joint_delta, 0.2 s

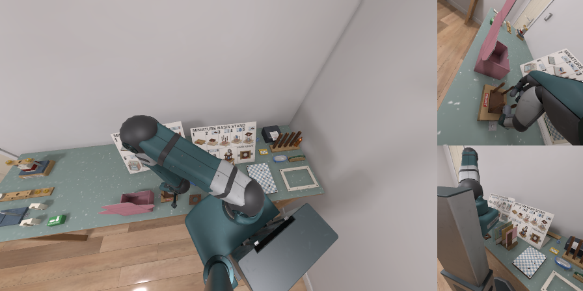R joints -36 55 136 -49 -1, 364 237 93, 2 0 -100, 80 59 2, 13, tips 17 27 107, 17 67 108, 6 43 74. Torso joints 828. Base. Head -32 56. Camera 0 135 948, 48 -30 -83, -53 -85 0

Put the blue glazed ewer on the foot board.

R502480494549557504t499498500i499502500m500500499 B500500500
